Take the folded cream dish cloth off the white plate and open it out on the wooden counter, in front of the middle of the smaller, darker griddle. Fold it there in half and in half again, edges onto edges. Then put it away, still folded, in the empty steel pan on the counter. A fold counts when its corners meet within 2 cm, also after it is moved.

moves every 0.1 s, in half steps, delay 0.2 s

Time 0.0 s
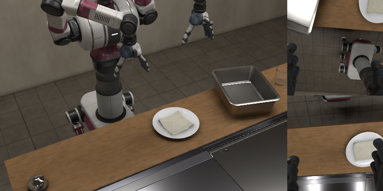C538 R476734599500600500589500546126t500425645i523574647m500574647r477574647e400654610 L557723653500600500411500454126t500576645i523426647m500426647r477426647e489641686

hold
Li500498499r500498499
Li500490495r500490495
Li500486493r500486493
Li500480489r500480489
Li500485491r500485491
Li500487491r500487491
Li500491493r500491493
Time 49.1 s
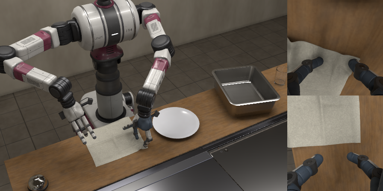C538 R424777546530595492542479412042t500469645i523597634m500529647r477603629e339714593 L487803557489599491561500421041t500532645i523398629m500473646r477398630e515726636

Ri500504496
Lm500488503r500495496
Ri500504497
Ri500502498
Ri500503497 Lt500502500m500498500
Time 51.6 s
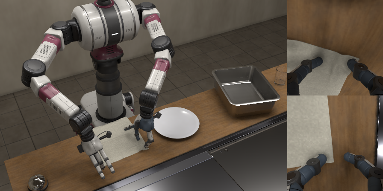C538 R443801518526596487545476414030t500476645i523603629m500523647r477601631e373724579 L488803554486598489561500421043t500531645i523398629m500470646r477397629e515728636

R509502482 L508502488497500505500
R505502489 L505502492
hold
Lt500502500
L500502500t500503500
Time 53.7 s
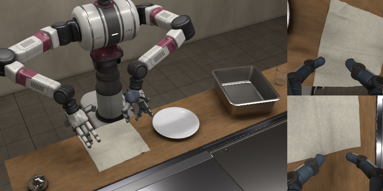C538 R427789546540586469541453422038t500472645i523603629m500527647r477601631e334719597 L476785577489593464415473456036t500528645i523402633m500474647r477400631e539705647

R470518552492500495500 L478508541481582464500t500498500i500496496m500501500
R473518552492500495500 L480518542477578459500r500496496
R474520550493498496500 L481526540475576455500r500496496
R473520549493498496500 L481528540473574454500e475484491
R473518549492500495500 L481530540473574454500e476494489
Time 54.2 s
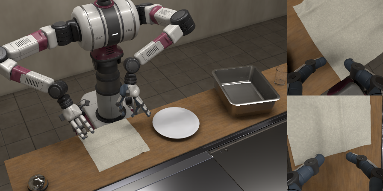C538 R420793559545581463538445426038t500472645i523603629m500527647r477601631e324721606 L471787586492589455403503523031t500525645i523398630m500476647r477401632e538699647

R473518549493500493500 L483530541471574452500
R475518546494498494500 L483530541470572454500
R484512528 L483528537474566459500
R495504511 L485524531478558464500
R500502500500500500500 L492514516487536477500
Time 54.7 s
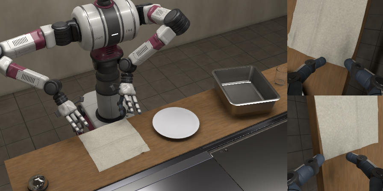C538 R413797572549576458536438430038t500472645i523603629m500527647r477601631e315724620 L466796598491577437455554571032t500525645i523398629m500476647r477401632e529697644

hold
L500500500
hold
Rt500501500m500499500r500502498 L500502500t500498500m500502500r500497497
R501514498r500503497 L503514499t500496499i500501501m500507498r500497498
R504530498 L507530497t500498500i500499500m500502500r500497497
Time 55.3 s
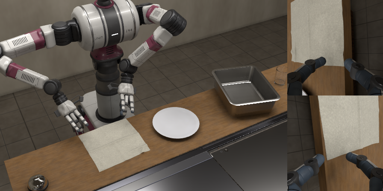C538 R413798572549576458536438430038t500472645i523603629m500527647r477601631e314724620 L465797600488574434473562574032t500525645i523398629m500476647r477401632e526697642

R504538498 L508536496t500495499i500501501m500508498r500498498
R504534498 L505536496t500500501i500499500m500498501r500498498
R501530498 L501530498
R501522498t500503500m500497500r500502498 L501524498t500500501m500498501
R500512500t500506499i500499501m500491498 L500512500t500497499i500501501m500505499r500500501
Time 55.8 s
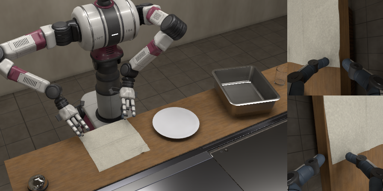C538 R414805571549576458536438430036t500472645i523603629m500526647r477600631e317725616 L466804599488574434472562574022t500522644i523398629m500482646r477398630e527703641

R499502504t500502500i500500501m500498500 L499502502t500497500i500501500m500502500r500499500e504506501
R497498508t500503499m500496499 L498498503t500494498i500502502m500509497r500502501e502504501
R497498505t500510497i500496503m500484495r500500499 L497498505i500503503r500502502e500500500
R498496503t500504500i500499500m500496500r500503497 L497498505t500495498i500504504m500509497r500505504e500498500
R497496505t500503501i500502498m500501501 L498498503m500506499r500505504
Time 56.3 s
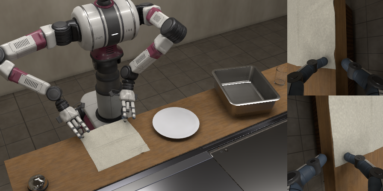C538 R414807572549576458536438430028t500476644i523602630m500522646r477599632e318725615 L466807599488574434472562574019t500519644i523398630m500482646r477399630e527705641

R497496505t500501502m500505502 L498498503t500498500i500502501r500504503
R497496505t500503501 L498498503r500503502
R497496505t500504500 L498498503t500498500m500505499
R497496505t500505500m500501500 L498496503
R499494502t500505500 L499494502t500498500i500497497m500504499r500501501
